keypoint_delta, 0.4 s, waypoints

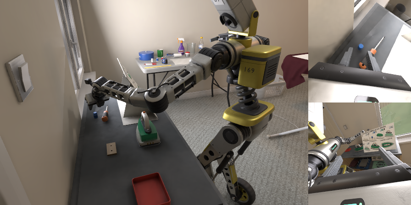R 417 217 1375, -77 7 -64, -62 17 76, 110. L -337 473 972, -40 76 52, 79 0 61, 42. Base. Camera 574, -2 43 90, 100 4 0

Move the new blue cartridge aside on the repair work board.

R500500500 L481564536501499503501499504
